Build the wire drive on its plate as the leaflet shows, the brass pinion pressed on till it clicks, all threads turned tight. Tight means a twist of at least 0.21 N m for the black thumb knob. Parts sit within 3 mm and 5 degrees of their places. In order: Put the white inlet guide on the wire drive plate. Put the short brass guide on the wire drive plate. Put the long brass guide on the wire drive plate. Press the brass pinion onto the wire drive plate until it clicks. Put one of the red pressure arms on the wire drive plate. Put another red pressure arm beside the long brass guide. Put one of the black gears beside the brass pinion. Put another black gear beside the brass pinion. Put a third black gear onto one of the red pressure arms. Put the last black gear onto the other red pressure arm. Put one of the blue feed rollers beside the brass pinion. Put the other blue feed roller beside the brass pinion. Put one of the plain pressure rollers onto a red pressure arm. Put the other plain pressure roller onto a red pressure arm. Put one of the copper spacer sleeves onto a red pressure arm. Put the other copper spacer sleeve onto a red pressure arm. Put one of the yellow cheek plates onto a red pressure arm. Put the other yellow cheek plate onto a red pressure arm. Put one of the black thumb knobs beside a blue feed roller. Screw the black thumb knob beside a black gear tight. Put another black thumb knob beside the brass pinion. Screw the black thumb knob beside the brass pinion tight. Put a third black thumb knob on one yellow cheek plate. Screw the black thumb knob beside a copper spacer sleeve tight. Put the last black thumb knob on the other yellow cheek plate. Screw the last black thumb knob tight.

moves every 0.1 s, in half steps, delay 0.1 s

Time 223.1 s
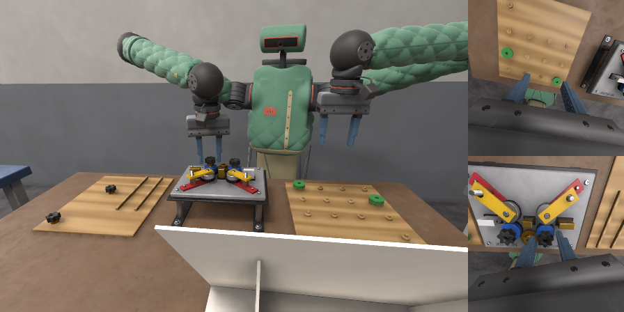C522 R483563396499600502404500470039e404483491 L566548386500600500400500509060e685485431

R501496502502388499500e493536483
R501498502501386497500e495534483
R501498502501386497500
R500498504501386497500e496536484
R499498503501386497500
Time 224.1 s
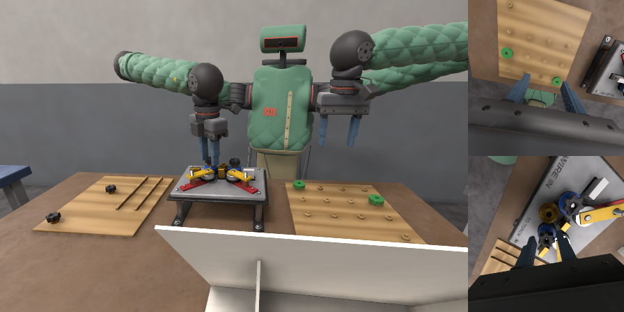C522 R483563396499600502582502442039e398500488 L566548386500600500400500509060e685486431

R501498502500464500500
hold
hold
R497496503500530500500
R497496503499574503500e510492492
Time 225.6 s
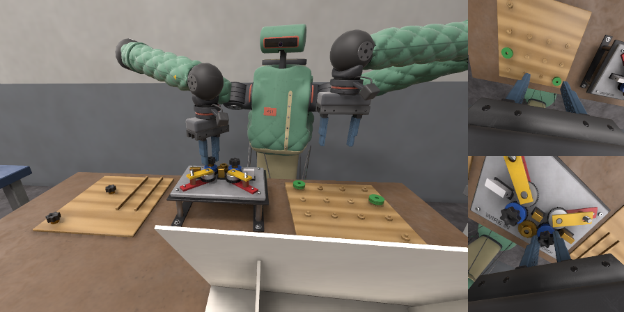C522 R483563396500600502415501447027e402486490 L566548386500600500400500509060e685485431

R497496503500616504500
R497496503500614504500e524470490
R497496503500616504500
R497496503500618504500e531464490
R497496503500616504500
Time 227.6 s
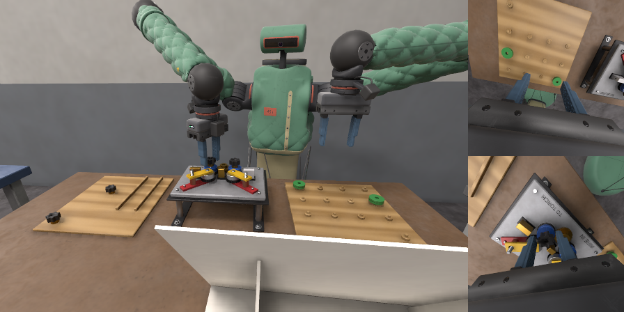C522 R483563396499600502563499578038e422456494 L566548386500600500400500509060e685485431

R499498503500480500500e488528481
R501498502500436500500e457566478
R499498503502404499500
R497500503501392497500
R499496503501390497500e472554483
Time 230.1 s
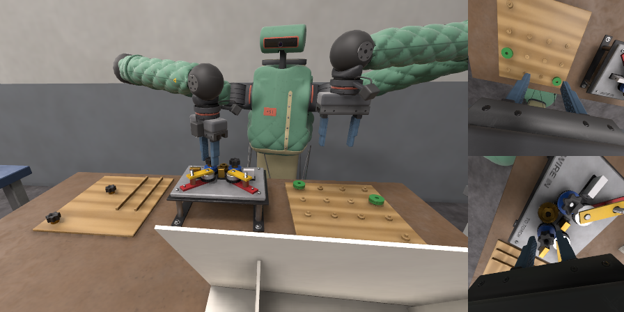C522 R483563395499600502579502439038e398502488 L566548386500600500400500509060e685485431

R499498503502456499500
R501496502
hold
hold
R497498503500500500500
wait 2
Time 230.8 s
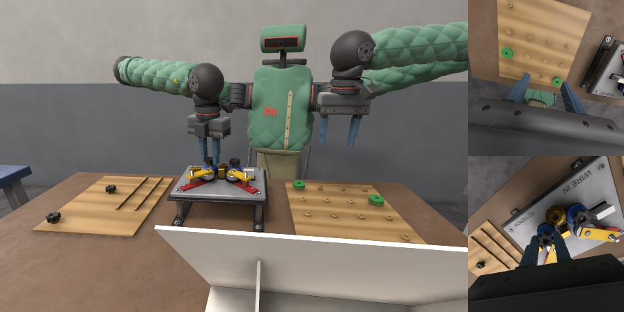C522 R483563395499600502590502457028e397503488 L566548386500600500400500509060e685485431

R497498503499546503500
R497498503499592503500e509488494
R497498503499610503500
R497498503500612504500e514480492
R497498503500610504500
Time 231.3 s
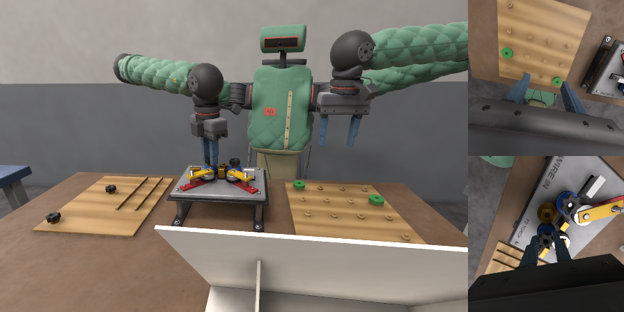C522 R483563395500600502547502412028e398499488 L566548386500600500400500509060e685485431

R497498503500610504500e516478492
R497498503500612504500
R497498503500612504500e516478492
R497498503500616504500
R497498503500616504500e518474491
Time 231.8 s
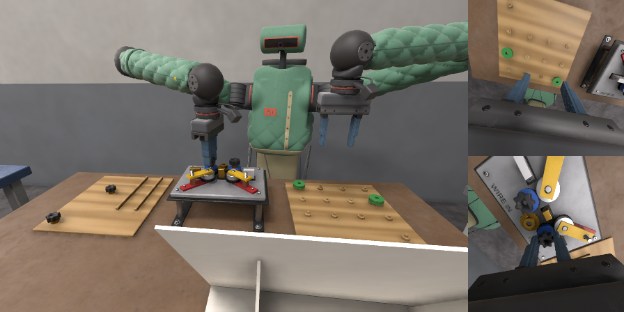C522 R483563395499600502458501409028e400493489 L566548386500600500400500509060e685486431

R497498503499614503500
R497498503499616503500e519472493
R497498503500618504500
R497498503500618504500e524470490
R497498503500616504500
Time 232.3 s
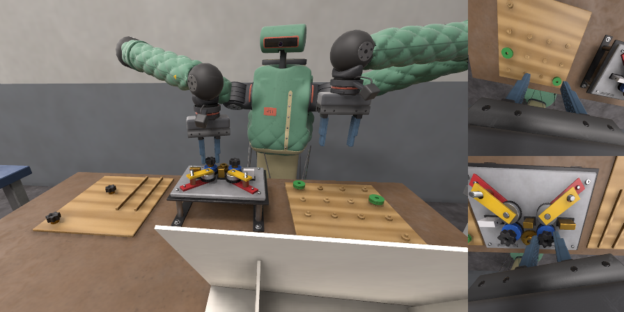C522 R483563395500600502400500504028e403484491 L566548386500600500400500509060e685485431

R497498503500616504500e527468492
R497498503500618506500
R497498503500616506500e532464489
R497498503500616506500
R497498503500616506500e534462489
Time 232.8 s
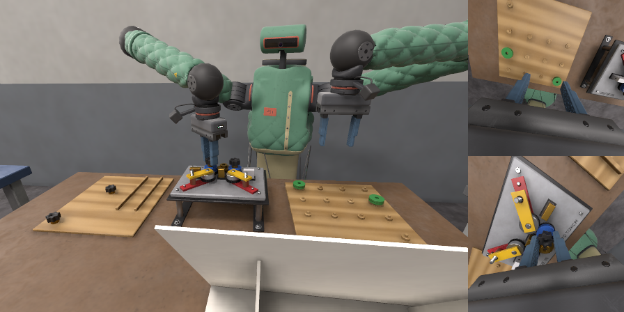C522 R483563395500600502446499584028e407476492 L566548386500600500400500509060e685486431

R497498503500616504500e539458489
R497498503501618504500
R497498503501618504500e543460489
R497498503501584504500
R497498503501538504500
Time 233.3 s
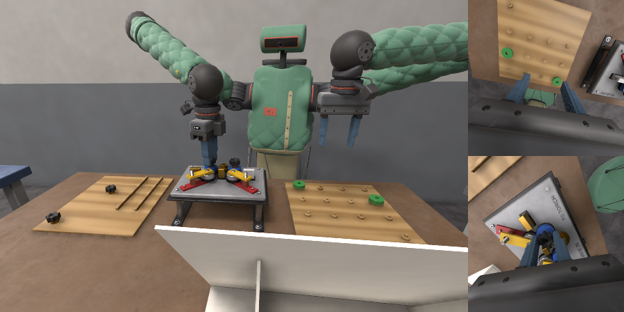C522 R483564395500600502549498587028e415464493 L566548386500600500400500509060e685486431

R497498503501510502500
hold
R497498503500500500510
hold
hold
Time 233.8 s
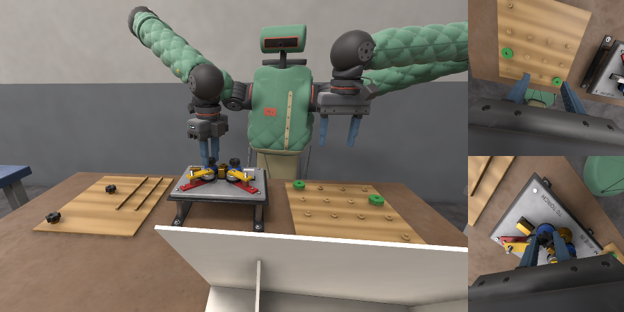C522 R483564395499600502562499578028e417462493 L566548386500600500400500509060e685486431

hold
hold
R501496502500466500500
R501496502500418500500e479542480
R499500503501390497500e473552481
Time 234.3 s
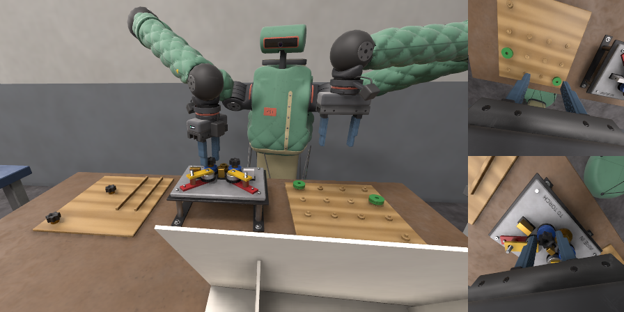C522 R483563396499600502547499588038e415465493 L566548386500600500400500509060e685485431

R499498503501382497500
R499498503501384497500e476554482
R499498503501388497500
R501496504501386497500e482548481
R501498502501386497500e486542482
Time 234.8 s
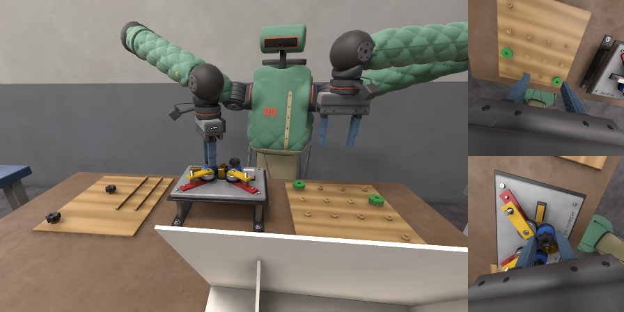C522 R483564396499600502455498589038e408475492 L566548386500600500400500509060e685486431

R501498502503388497500
R499498503501390497500e489542483
R499498503501390497500
R499496503501388497500e493538483
R501498502501388497500
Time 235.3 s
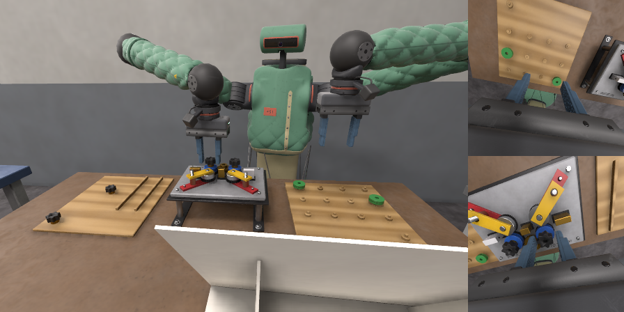C522 R483564396499600502400499495038e402486490 L566548386500600500400500509060e685486431

R501498504501388497500e495534483
R501498502502390499500
R501498502501388497500e498532484
R501498502501388497500
R499496503499390498500e497532486
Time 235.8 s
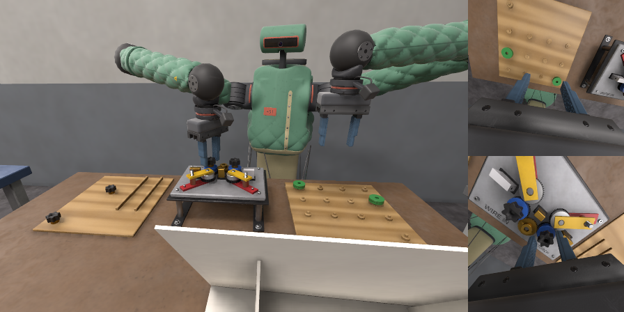C522 R483564396499600503455502411038e400494489 L566548386500600500400500509060e685486431

R499496503501388497500
R501498504501390497500e499530486
R501500502501390497500
R501496502501388497500e502526484
R501498502501390497500
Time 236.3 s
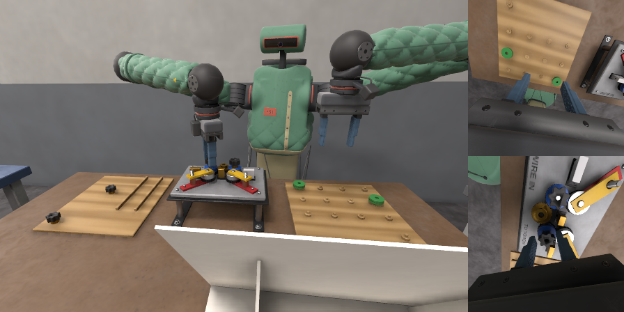C522 R483564396499600503554503416038e398501488 L566548386500600500400500509060e685485431

R501496502501388497500e501526487
R499498503501386497500
R501496502499388498500e500524489
R501498502501390497462
R501498502501416497500e504518488
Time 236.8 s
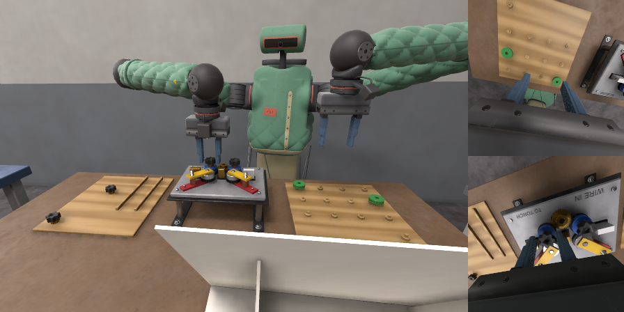C522 R483564396499600502600501506038e397507487 L566548386500600500400500509060e685485431

R501498502499464498500
R499498503500492500500
R499498503500500500500
hold
hold
R499498503498548501500
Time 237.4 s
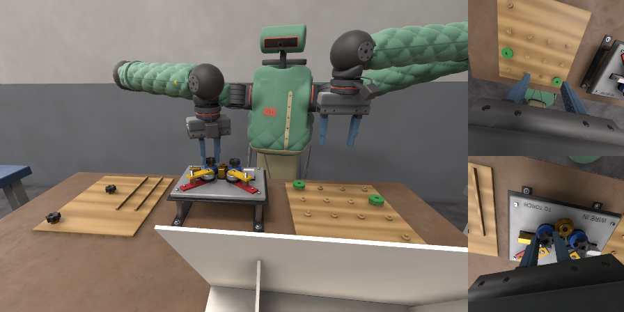C522 R483564396499600502595500532028e397507487 L566548386500600500400500509060e685486431

R498498501499594503500e508490493
R498498501499612503500
R498498501498614505500e510482494
R496498501498614505500
R496498501500614504500e512480493
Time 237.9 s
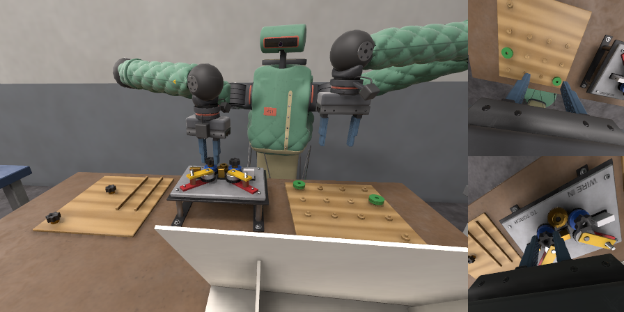C522 R483564396500600502586501449028e397503488 L566548386500600500400500509060e685486431

R496498501500614506500
R496498501500616506500e516474492
R497498503500612504500
R497498503500614504500e516478492
R497498503501614504500
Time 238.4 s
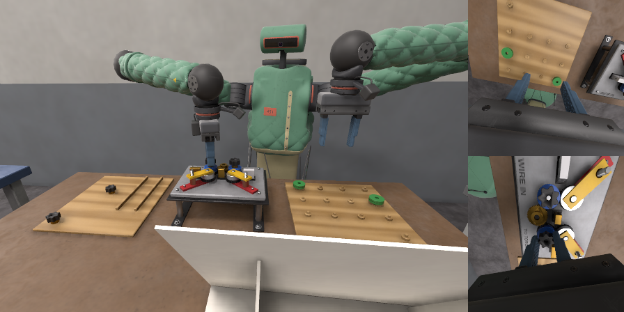C522 R483564395500600501509501400027e398498489 L566548386500600500400500509060e685486431

R497498503501616504500e518474491
R497498503501616504500
R497498503501614504500e518476491
R497498503500612504500
R497498503500614504500e519474493
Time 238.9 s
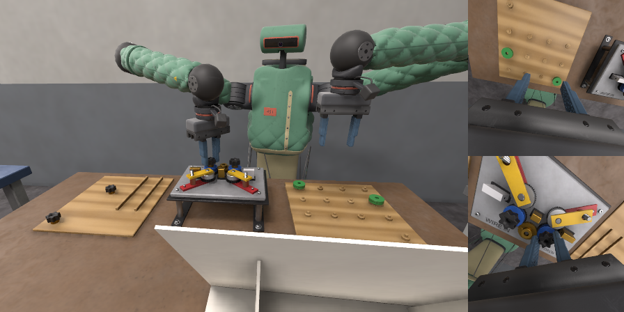C522 R483564395500600502417501444027e401490490 L566548386500600500400500509060e685485431

R497498503499614503500
R497498503500612504500e520472492
R497498503500614504500
R497498503500614504500e527466492
R497498503500614506500
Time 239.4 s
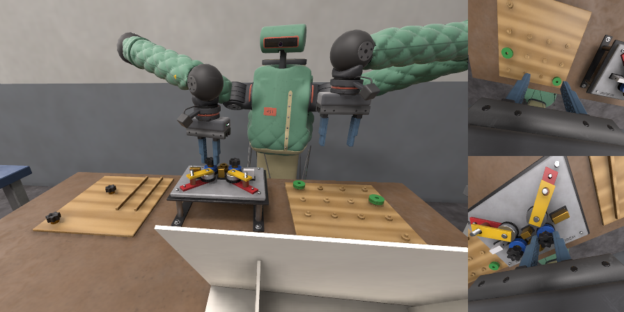C522 R483564395500600502415499553027e405480491 L566548386500600500400500509060e685485431

R497498503500616506500e531464490
R497498503500612506500
R497498503500606506500e534466489
R497496503501568504500
hold
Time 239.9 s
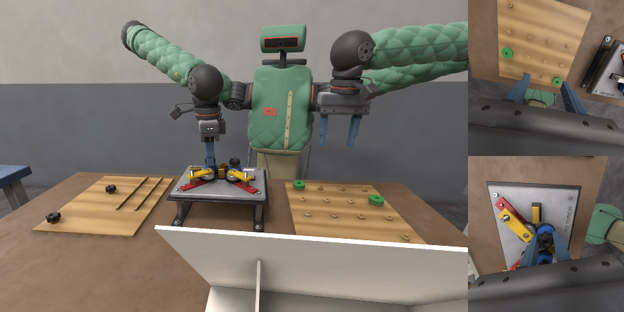C522 R483564395499600502497498600028e411471492 L566548386500600500400500509060e685486431

R499496503500508500500
hold
hold
R499496503501504502510
R499496503501504502507
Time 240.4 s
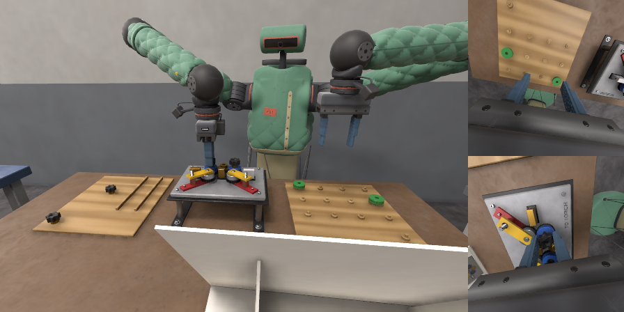C522 R483564395499600502502498600028e411471492 L566548386500600500400500509060e685486431

hold
hold
R499494503500500500505
R495474504500494500500e486528491
R483454505500484500500e474536500
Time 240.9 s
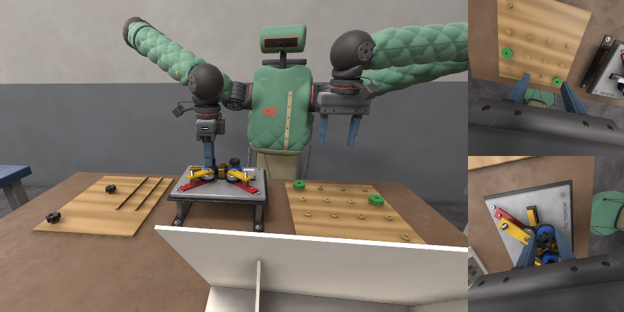C522 R482562396499600502501498600040e410472493 L566548386500600500400500509060e685485431

R443462508500454500500e462538517
R407482511502422499500e443556531
R389496512502408499500e427588533
R387504512502408499500
R387508512500408500500
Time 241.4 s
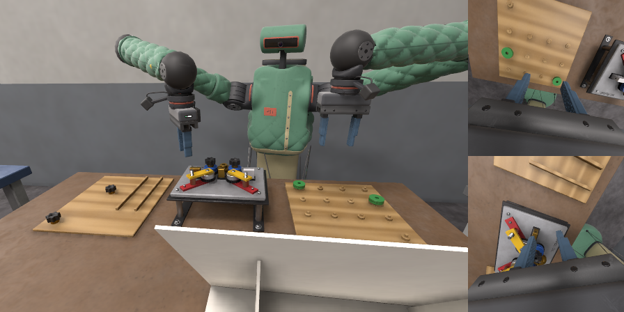C522 R459557398498600502439497579040e393488504 L566548386500600500400500509060e685485431

R390508511500408500500e457552538
R393512512500408500500e465546535
R399514510502410499500e471544529
R399518510500412500500e474542527
R399524510500410500500e476542527
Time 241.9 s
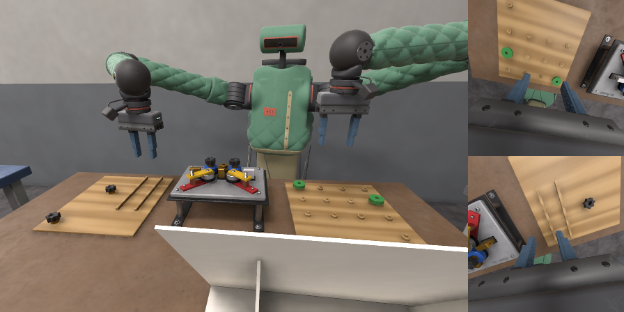C522 R433561400499600501401499515040e384498515 L566548387500600500400500509060e685486431

R401528511500410500500e478544521
R407534509500412500500e481540518
R409546510500412500500e484540515
R428550509500420500500e490538506
R455552507500434500500e494532496
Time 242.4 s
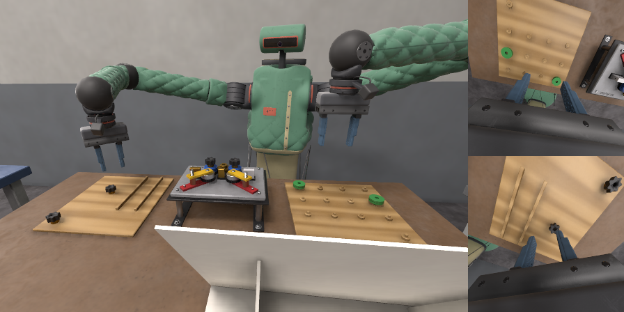C522 R406572402500600500423500437040e376509525 L566548386500600500400500509060e685485431

R480538504500456500500
R494516502500480500500
hold
hold
hold
hold
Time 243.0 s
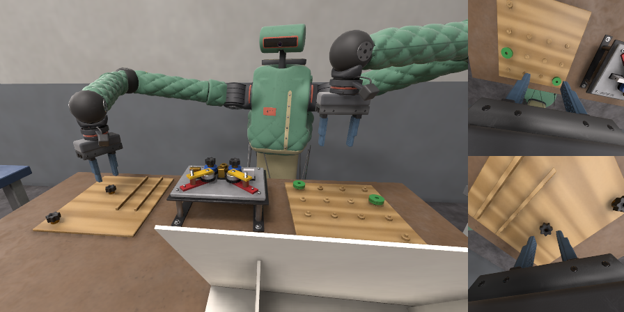C522 R402579403500600500443500418040e375513527 L566548386500600500400500509060e685485431

R503498501
R504498500
R506496500
hold
hold
hold
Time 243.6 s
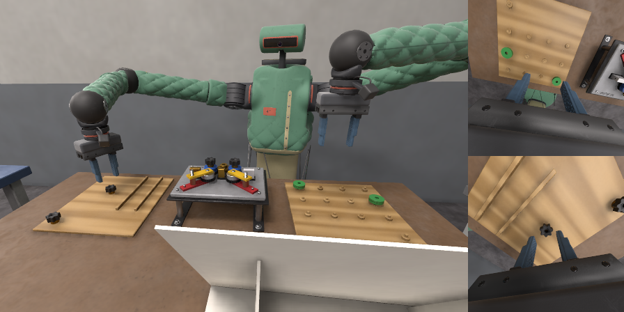C522 R402579402500600500442500418040e375513527 L566548386500600500400500509060e685485431

R501518502
R501540502
R501546502
R501536502e504510483
R503520501
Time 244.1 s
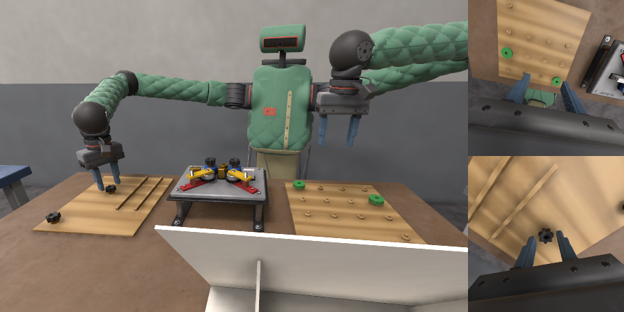C522 R402588402501600500442500418040e375516526 L566548386500600500400500509060e685485431

hold
hold
R503496503500500500461
hold
R501496502
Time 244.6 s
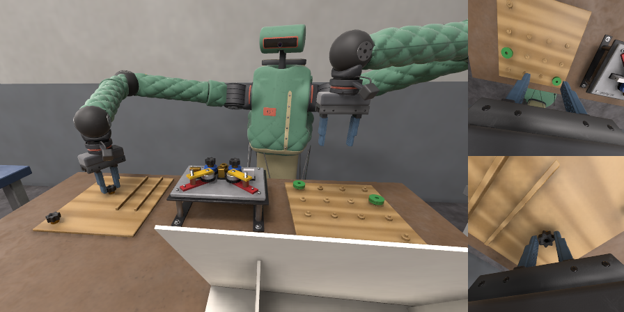C522 R402589403501600500442500418028e375516526 L566548386500600500400500509060e685486431

hold
hold
hold
R503468501
R504438500500498500500
R511418500500488500500e509476486
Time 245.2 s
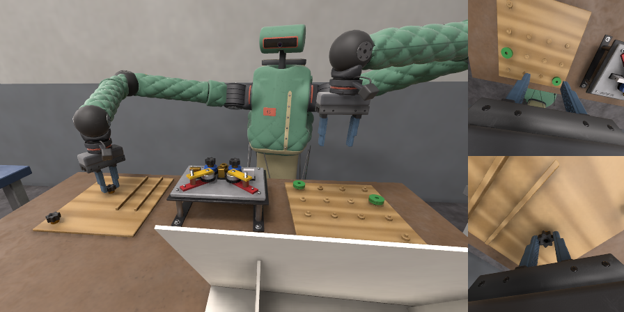C522 R402587402501600500442500418028e375516526 L566548386500600500400500509060e685486431

R523412498501474502500e512468482
R551418488501454502500e518468465
R583430480500440500500e523472450
R604446474500432500500e529476437
R616454474500428500500e534478429
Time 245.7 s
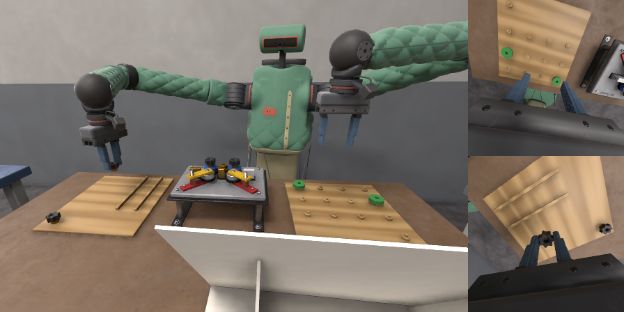C522 R415566399500600500477500403028e379507519 L566548386500600500400500509060e685486431

R620462472500426500500e537480425
R622466471500426500500e540482422
R623472473500428500500e544486420
R626476472499426498500e549488416
R624482471499426498500e554494412
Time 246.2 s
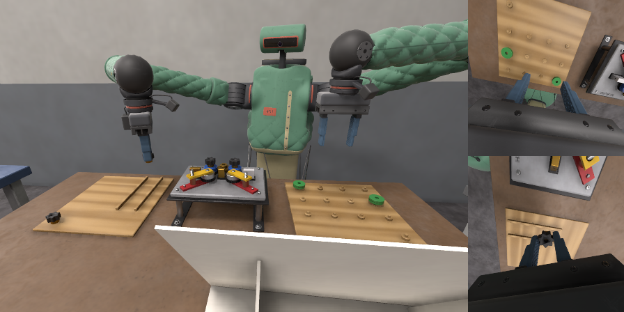C522 R447557391500600500545500411028e389501501 L566548386500600500400500509060e685486431

R624482471500426500500e556496413
R622486471500426500500e562496413
R622486471500428500500e567496413
R625490472499428498500e569502415
R620492472499428498500e572506416
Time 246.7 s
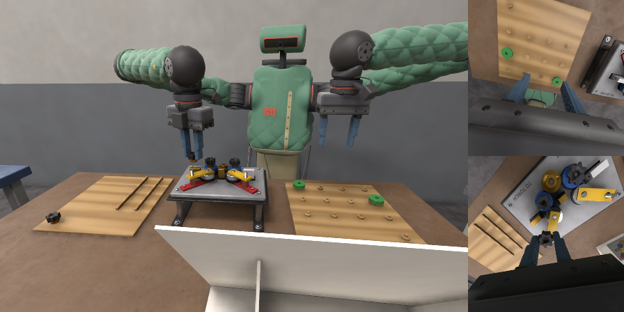C522 R480554382500600501592501460028e405498481 L566548386500600500400500509060e685485431

R614496472498432501500e572512420
R603500477498438501500e568514428
R576512485499454498500e553518445
R544516491499472498500
R519512499499486498500
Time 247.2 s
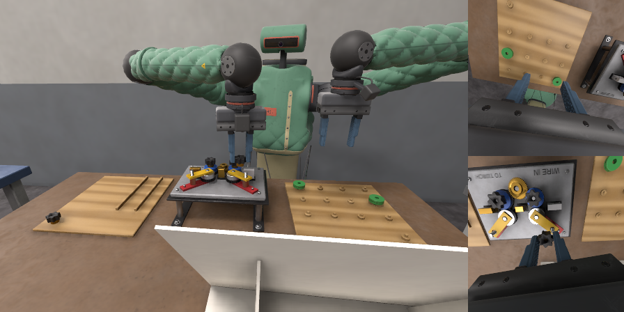C522 R505555376499600500599501511028e417499468 L566548386500600500400500509060e685485431

hold
hold
hold
hold
hold
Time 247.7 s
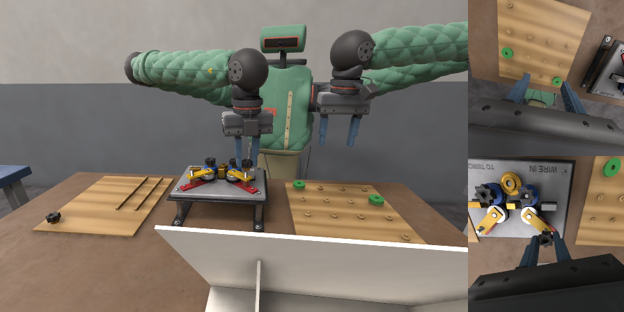C522 R508557375500600500599500517028e419500466 L566548386500600500400500509060e685485431

R496498501
R494498502
R495498504
hold
hold
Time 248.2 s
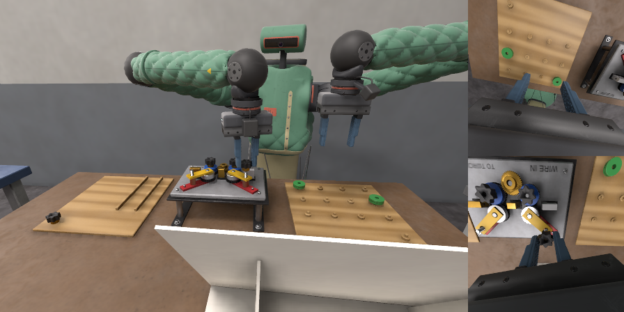C522 R507557375500600500599500517028e418500466 L566548386500600500400500509060e685485431

hold
R499498503498494501500
R500498504496482500500
R498498505497476499500
R497500503497474499500
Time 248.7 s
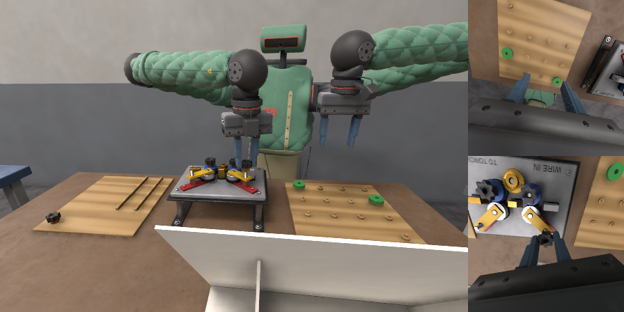C522 R508557376500600498597500525028e418501466 L566548386500600500400500509060e685485431

R499502503500474500500e503514492
R499506503500474500500
R501508502500476500500
R499510503500480500500
R499508503500484500500
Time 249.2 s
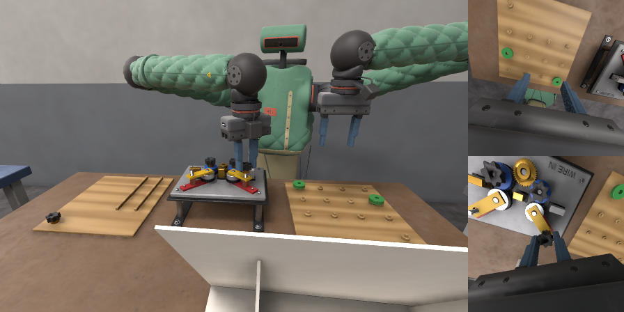C522 R508559376501600498588500547028e417503466 L566548386500600500400500509060e685485431

R499506503500486500500
R499504503500492500500
hold
hold
R497498503499546498500e509496494
